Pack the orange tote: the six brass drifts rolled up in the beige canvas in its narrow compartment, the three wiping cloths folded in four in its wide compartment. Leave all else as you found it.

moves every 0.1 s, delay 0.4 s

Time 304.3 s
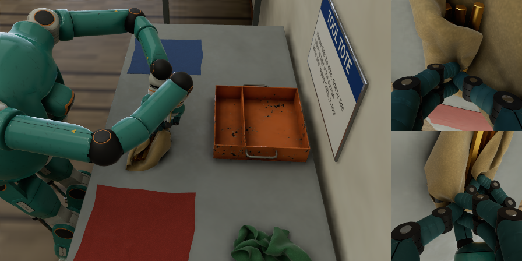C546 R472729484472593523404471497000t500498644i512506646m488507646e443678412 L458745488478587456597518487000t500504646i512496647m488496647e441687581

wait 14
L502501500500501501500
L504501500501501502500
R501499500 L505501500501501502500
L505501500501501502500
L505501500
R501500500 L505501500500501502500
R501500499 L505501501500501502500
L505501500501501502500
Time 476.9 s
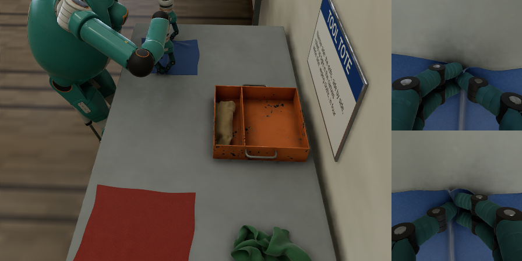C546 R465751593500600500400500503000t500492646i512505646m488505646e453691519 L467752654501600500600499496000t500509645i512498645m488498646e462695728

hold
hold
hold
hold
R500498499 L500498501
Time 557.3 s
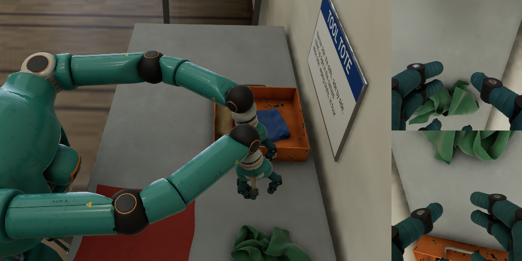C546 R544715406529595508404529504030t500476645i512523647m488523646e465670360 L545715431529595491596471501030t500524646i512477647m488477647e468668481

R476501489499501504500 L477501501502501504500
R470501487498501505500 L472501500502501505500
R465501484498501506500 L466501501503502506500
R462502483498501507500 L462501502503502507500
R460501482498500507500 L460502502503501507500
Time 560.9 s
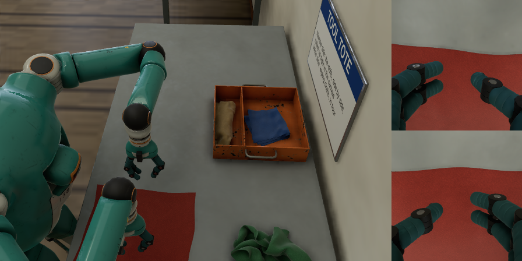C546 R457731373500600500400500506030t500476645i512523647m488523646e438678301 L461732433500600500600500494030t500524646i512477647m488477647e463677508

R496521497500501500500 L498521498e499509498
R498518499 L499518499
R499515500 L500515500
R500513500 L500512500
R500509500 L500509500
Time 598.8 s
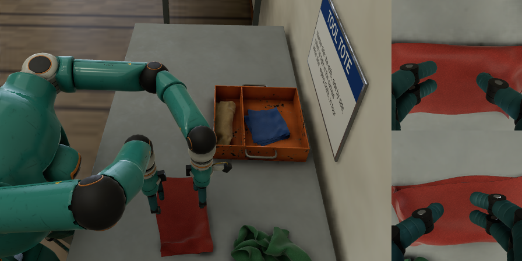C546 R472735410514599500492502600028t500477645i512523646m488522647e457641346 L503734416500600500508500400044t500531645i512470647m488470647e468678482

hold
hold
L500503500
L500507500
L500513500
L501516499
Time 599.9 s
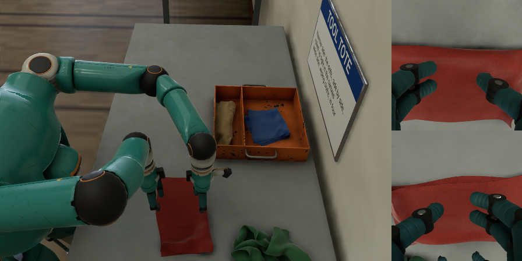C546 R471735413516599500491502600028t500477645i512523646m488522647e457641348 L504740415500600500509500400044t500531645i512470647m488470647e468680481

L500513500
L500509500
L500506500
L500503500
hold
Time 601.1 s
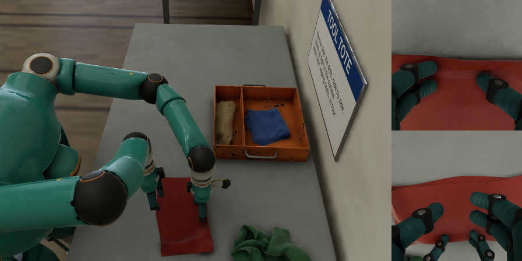C546 R471735413516599500492502600028t500477645i512523646m488522647e457641348 L504751415500600500509500400042t500530645i512471646m488470646e467687480

Lt500496500i500504500m500504500
Lt500496500i500504500m500504500
Lt500496500i500504500m500504500
Lt500496500i500504500m500504500
Lt500496500i500504500m500504500
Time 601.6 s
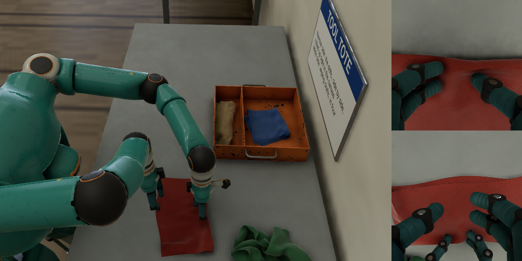C546 R471735413516599500491502600028t500477645i512523646m488522647e457641348 L504751415500600500509500400030t500524645i512477646m488477646e467687480

Lt500496500i500504500m500504500
Lt500495500i500504500m500504500
Lt500495500i500504500m500504500
Lt500495500i500504500m500504500
Lt500495500i500504500m500504500
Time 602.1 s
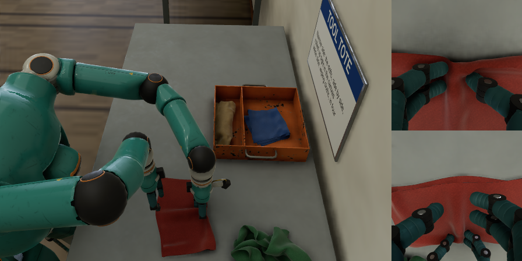C546 R471735413516599500491502600028t500477645i512523646m488522647e457641348 L504751415500600500509500400020t500519645i512482646m488481646e467687480

Lt500495500i500504500m500504500
Lt500495500i500504500m500504500
Lt500494500i500505500m500505500
Lt500494499i500505500m500505500
Lt500498499i500506500m500505500
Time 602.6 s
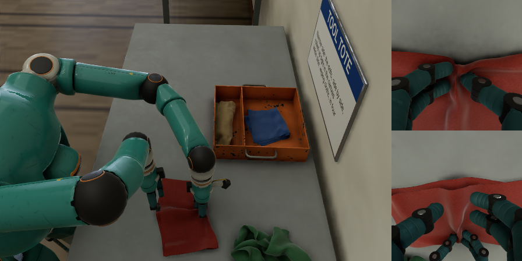C546 R471735413516599500491502600028t500477645i512523646m488522647e457641348 L504751415500600500509500400009t500513646i512488646m488486646e467687480

Li500507499m500506499
Li500502499m500507499
Lm500507499
Lm500507499
Lt500492497i500507498m500506498
Lt500481490i500516493m500514493
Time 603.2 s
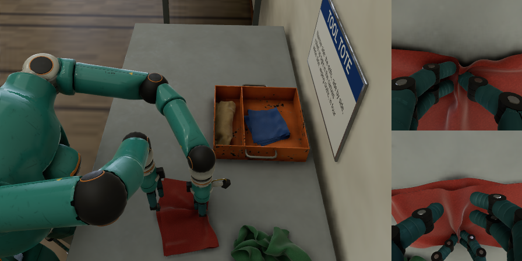C546 R471735413516599500491502600028t500477645i512523646m488522647e457641348 L504751415500600500509500400002t500511647i512492648m488492647e467687480

Lt500471482i500524487m500522487
Lt500468479i500526485m500525485
Li500525486
L500502500t500469480
hold
hold
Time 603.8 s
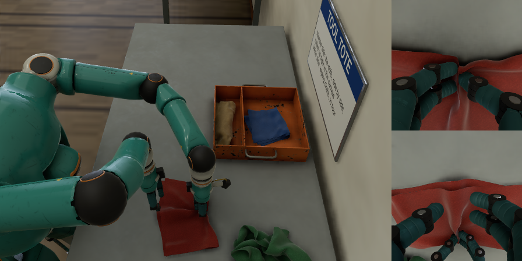C546 R471735413516599500491502600028t500477645i512523646m488522647e457641348 L504751415500600500509500400000t500510646i512493647m488494647e467687480

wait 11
R502502500500500501500t500497500i500502500m500503500 L500502500500500502500
R504505500500500503500 L501501500500500505500
R506508500500500504500i500502500 L501501500500500507500
R508511500500500505500 L501501500500500508500
R509513500500500506500 L501500500500500508500
R509513500500500506500 L501500500501500508500
R508514500500500505500 L500500499500500507500
R506515500500500504500e504511504 L500500499500500506500
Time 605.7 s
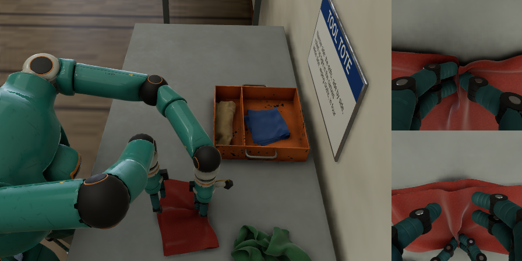C546 R473738413511599500491501600033t500474646i512524647m488524647e458643348 L504751415493600500509501400000t500510646i512493647m488494647e467687478

R505514500500500503500
R503513500500500502500
R502512500
R501510500500500501500
R501508500
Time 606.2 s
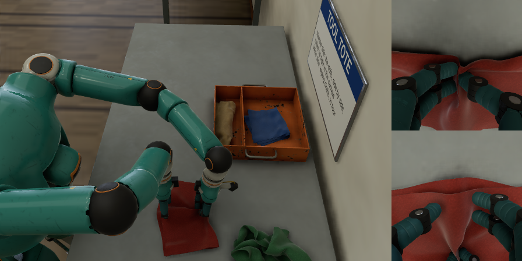C546 R477745413502600500491501600034t500474646i512525647m488525647e461650349 L504750415481598500509502400000t500510646i512493646m488494647e467687472

R500506500
hold
R500502500
Rm500501500
hold
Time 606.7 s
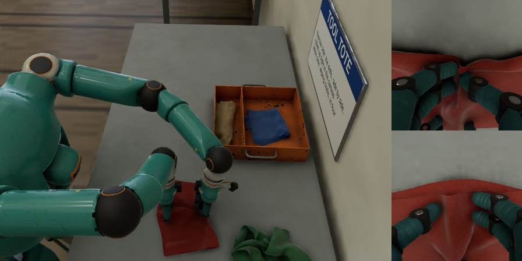C546 R478750413500600500491500600034t500474646i512525646m488525647e462655350 L504750415481598500509502400000t500510646i512493646m488494647e467687472

Rt500504500i500497501m500497501
Rt500505500i500496500m500496500
Rt500505500m500496500
R500502499500500500500t500505500i500495500m500495500
Rt500505500m500495500
Rt500505500i500496500m500495500
Rt500505500i500496500m500495500
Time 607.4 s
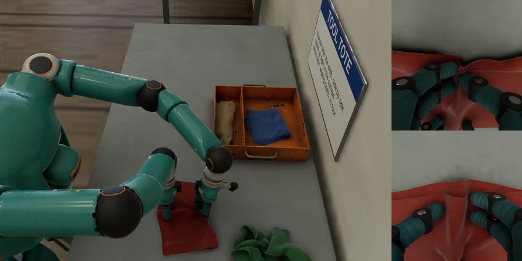C546 R478751413500600500491500600027t500477645i512522646m488522647e462655350 L504751415481598500509502400000t500510646i512493646m488494647e467687472

Rt500505500i500496500m500495500
Rt500505500i500496500m500495500
Rt500505500i500496500m500495500
Rt500505500i500496501m500495500
Rt500505500i500496501m500495500
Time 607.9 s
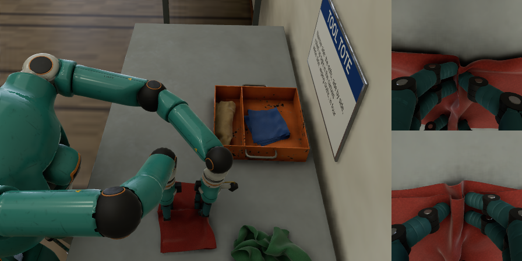C546 R478751413500600500492500600014t500484645i512516646m488515647e462655350 L504751415481598500509502400000t500510646i512493646m488494647e467687472

Rt500505500i500495500m500494500
Rt500506500i500494500m500494500
Rt500501499i500493499m500493499
Ri500497499m500492499
Rt500504498i500496498m500496498
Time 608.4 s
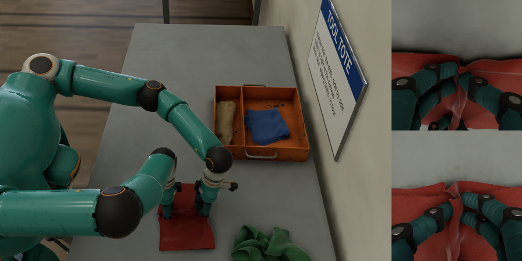C546 R478750413500600500491500600004t500489646i512512647m488510647e462655350 L504750415481598500509502400000t500510646i512493646m488494647e467687472

Rt500517493i500488495m500489494
Rt500527486i500480490m500481489
Rt500533479i500474486m500475485
Rt500530480
Rt500529481
hold
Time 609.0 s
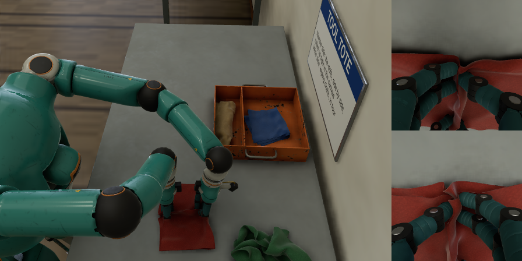C546 R478750413500600500491500600001t500490646i512510647m488507647e462655350 L504751415481598500509502400000t500510646i512493646m488494647e467687472

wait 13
R499500500 L500498500
R499497500 L500496500
R500493500 L500492500
R500489500 L500489500
R500486500 L500487500
R500484499 L500485500
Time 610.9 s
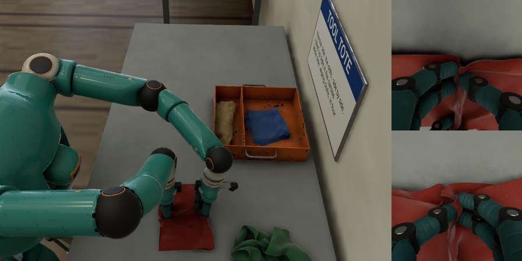C546 R478750413500600500492500600000t500494645i512507646m488506646e462655350 L504750415481598500509502400000t500510646i512493646m488494647e467687472

R500482499500500499500e496486498 L500483500500500499500
R500480500500500498500 L500480500
R500479501500500498500 L500479501500500498500
R500478501500500498500 L500478500
R500479500500499498500 L499479500500500498500
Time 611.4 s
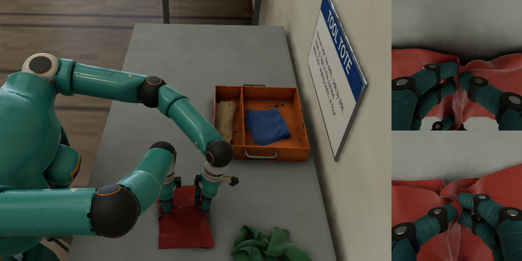C546 R478743413500600500491500600000t500494645i512507646m488506646e461652349 L504743415481598500509502400000t500510646i512493646m488494647e468684472

R500479500500499498500 L500479500
R500479500 L500480501500499498500
R500479500500500498500e494487497 L500480500499500498500
R500481500e494487498 L500481500499500498500
R500482500500500499500e494488497 L500483500
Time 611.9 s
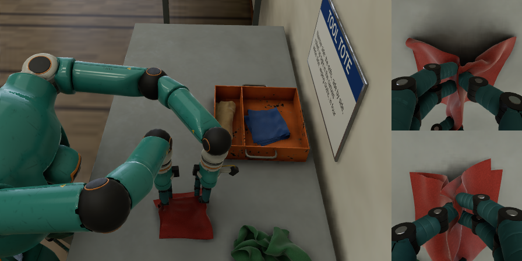C546 R478732413504600500490500600000t500494644i512507646m488506647e459644347 L504732415485599500509502400000t500510646i512493646m488494647e468678475

R500485499500500499500e495491496 L500485500500500499500
R500485500500500498500e495490498 L500486500500500499500
R499488500 L499488500500500499500
R500489500500500499500 L499489500
R501490500 L500490500500500499500
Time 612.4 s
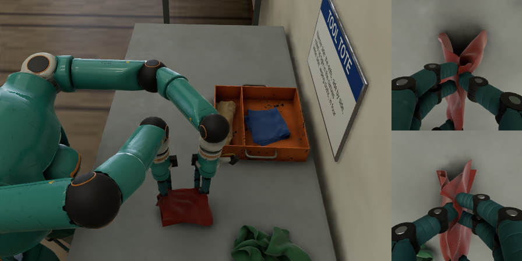C546 R478721413507600501490500600000t500494644i512507646m488506647e456638345 L504722415488599499509500400000t500510646i512493646m488494647e469672476

R500491500 L501492500
R500493500500500499500 L500494500500499499500
R500495500 L500495500
hold
hold
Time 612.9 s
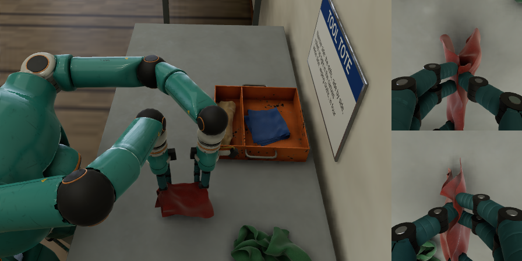C546 R478716413509600501490500600000t500494644i512507646m488506647e453634344 L504716415489599499509500400000t500510646i512493646m488494647e468669477

hold
hold
hold
hold
hold
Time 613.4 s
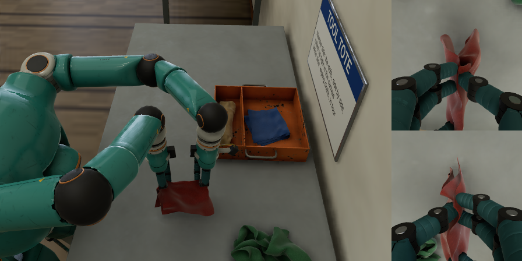C546 R478713413510600501490500600000t500494644i512507646m488506647e453633344 L504714415490600499510500401000t500510646i512493646m488494647e468667477

hold
hold
hold
hold
hold
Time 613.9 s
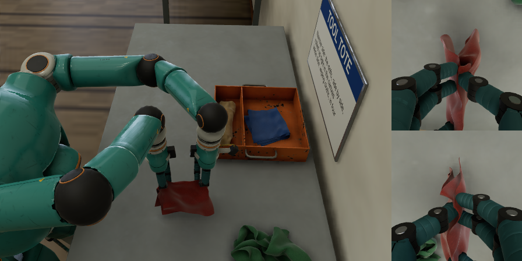C546 R478713413510600501490500600000t500494644i512507646m488506647e453633344 L504714415490600499510500401000t500510646i512493646m488494647e468667477

hold
R500500500500499500500
R499499499500497500500 L499500502500497500500
R498499498500494500500 L497499504500494500500
R497499497500491500500 L496499506500491500500
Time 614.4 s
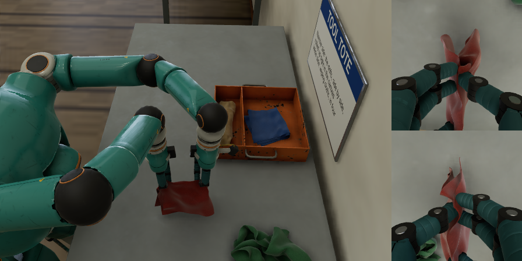C546 R478713413510600501490500600000t500494644i512507646m488506647e453633344 L504714415490600499510500401000t500510646i512493646m488494647e468668477

R497499496500490500500 L495499506500490500500
R497499496500489500500 L494499507500488500500
R497499496500487500500 L494499507500487500500
R497498496500486501500 L493498507500486501500
R497498495500485501500e497501492 L492498507500486501500
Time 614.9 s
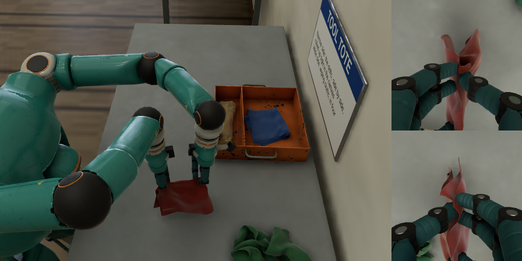C546 R477713412510599502480500598000t500494644i512507646m488506647e453633342 L502714417491600498520500402000t500510646i512493646m488494647e468668479

R497499495500485500500e497500494 L491498508500485500500
R498499496500484500500 L491498509500484500500
R498498496500484500500 L490499509500483500500
R498498496500483500500 L489498508500483500500
R499498496500483500500 L489498508500483501500
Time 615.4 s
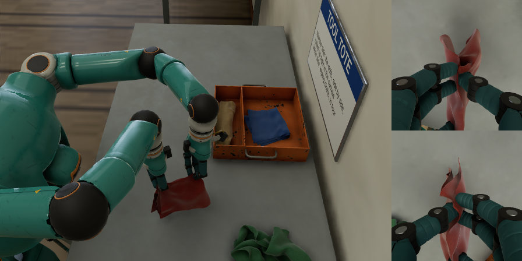C546 R475712409509600504456500590000t500494644i512507646m488506647e452635338 L499713421491600496544500410000t500509646i512493646m488494647e468668486

R499498496500482501500 L488498509500483501500
R499498497500482501500 L487498508500482500500
R500498497500483500500e499501495 L488498507500482500500
R500498497500483500500 L488498507500483501500
R500498498500483500500 L487498507500483501500
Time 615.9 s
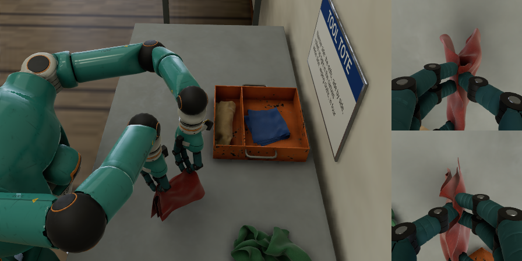C546 R474711407507600507431500572000t500494644i512506646m488506646e451636334 L493712425493600493569500428000t500509646i512493646m488494647e467668495

R501498498500483500500 L487498506500483500500
R501499499500484500500 L487499505500484500500
R501499499500485500500 L488498504500485501500
R501498500500485500500 L488498504500485501500
R501498500500486501500e501502500 L489498504501486500500
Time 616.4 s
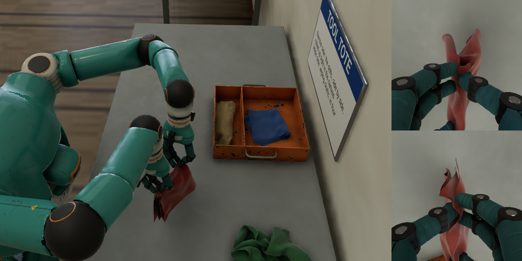C546 R474710406505600508413500549000t500494644i512506646m488506647e451638331 L487711429495600491587500451000t500509646i512493646m488494647e465667503

R501499501500487501500 L489499503501487500500
R501499501500488500500 L490499502500488500500
R501499500500489500500 L491499502500489501500
R501499500500490500500 L493499502500491501500
R501499501500492500500 L494499501500492500500
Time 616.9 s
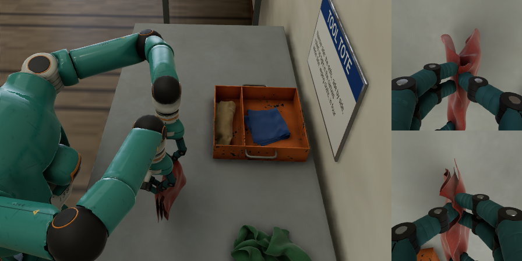C546 R475709406501600509402500520000t500494644i512506646m488506647e451641330 L480710431498600491598500480000t500509646i512493646m488494647e463666507

hold
hold
L500500500
hold
hold
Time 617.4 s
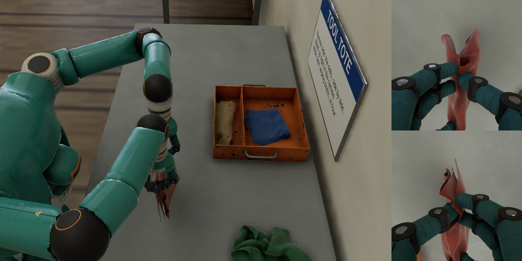C546 R475709406500600509400500502000t500494644i512506646m488506647e452642330 L476709432500600491600500498000t500509646i512493646m488494647e462665509

hold
B501502500
B501506500
B502510500
R500500501500499500500 L500500502 B503513500
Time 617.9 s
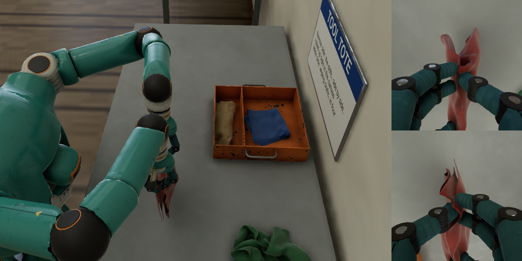C546 R475709406500600509400500502000t500494644i512506646m488506647e452642330 L476709432500600491600500498000t500509646i512493646m488494647e462665509

R500500501 B504516500
B504519500
B505522500
B506525500
B506528500
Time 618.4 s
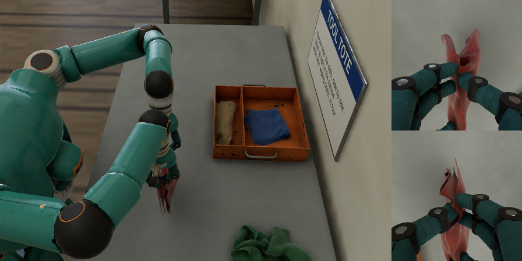C546 R476709411500600509400500502000t500494644i512506646m488506647e453642334 L477709436500600491600500498000t500509646i512493646m488494647e463665513

B507530500
B507532500
B508534500
B508536500
B508538500
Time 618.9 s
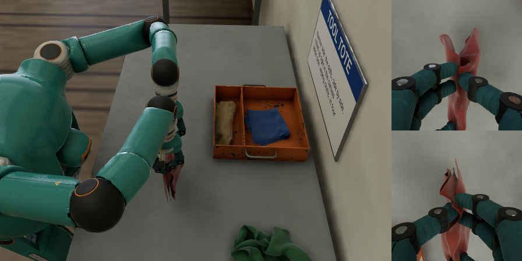C546 R480709424500600510400500502000t500494644i512506646m488506647e456642346 L480709449500600491600500498000t500509646i512493646m488494647e466665525

B509539500
B509539500
B509539500
B509539500
B509540500
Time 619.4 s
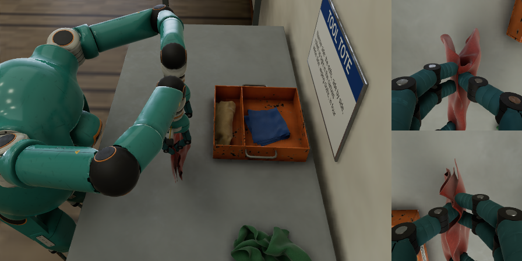C546 R484709443500600509400500502000t500494644i512506646m488506647e461642365 L485709468500600491600500498000t500509646i512493646m488494647e471665544

B509539500
B508538500
B508537500
B508535500
B508533500
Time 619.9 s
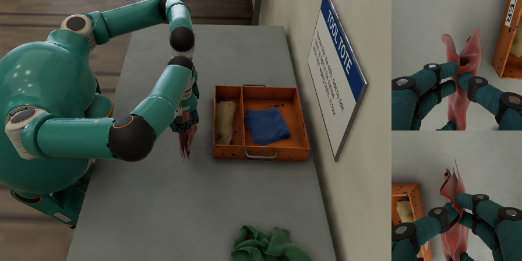C546 R489709461500600509400500502000t500494644i512506646m488506647e467642386 L490709487500600491600500498000t500509646i512493646m488494647e477665565

B507532500
B507530500
B506527500
B505524500
B505521500
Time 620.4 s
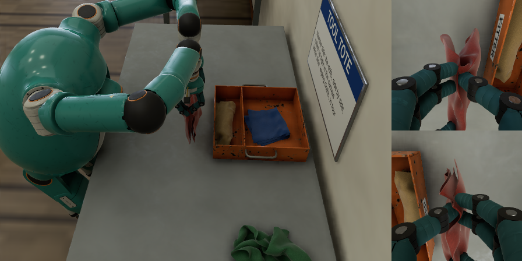C546 R494709481500600509400500502000t500494644i512506646m488506647e471642405 L495709507500600491600500498000t500509646i512493646m488494647e481665584

B504518500
B503514500
B502511500
B502508500
B501505500
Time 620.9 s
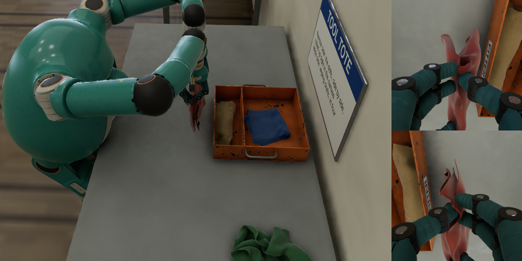C546 R498709496500600509400500502000t500494644i512506646m488506647e475642419 L499709522500600491600500498000t500509646i512493646m488494647e485665598

hold
hold
hold
hold
hold
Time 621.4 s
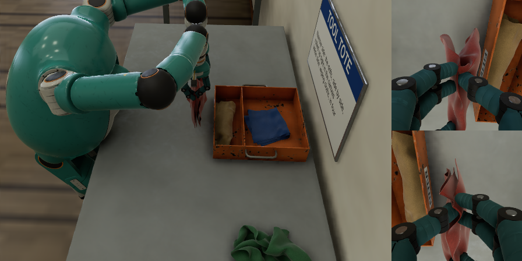C546 R499709501500600509400500502000t500494644i512506646m488506647e476642424 L500709526500600491600500498000t500509646i512493646m488494647e486665604

hold
hold
hold
R503500499 L503500499
R506500498 L506500499
